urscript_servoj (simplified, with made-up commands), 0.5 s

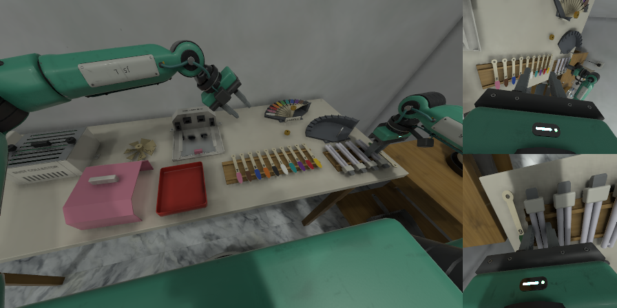R joints 122 98 -121 101 -94 91 3, 417 -645 23, 0 0 -100, -2 100 0, 25. L joints 105 19 -93 96 -65 49 -107, 552 -136 201, 1 -67 -74, 0 -74 67, 40. Torso joints 493. Base. Head -12 49. Camera 130 -18 481, 64 -13 -75, -20 -98 0
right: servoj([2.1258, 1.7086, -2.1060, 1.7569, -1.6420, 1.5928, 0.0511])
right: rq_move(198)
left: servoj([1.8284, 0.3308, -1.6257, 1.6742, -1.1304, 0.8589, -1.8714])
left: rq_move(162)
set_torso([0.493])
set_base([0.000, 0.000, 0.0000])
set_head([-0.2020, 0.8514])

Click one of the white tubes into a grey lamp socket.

right: servoj([2.1245, 1.7084, -2.1084, 1.7551, -1.6423, 1.5899, 0.0505])
right: rq_move(212)
left: servoj([1.8088, 0.3244, -1.6076, 1.6533, -1.1275, 0.8367, -1.8915])
set_base([0.000, 0.000, -0.0001])
set_head([-0.1998, 0.8506])
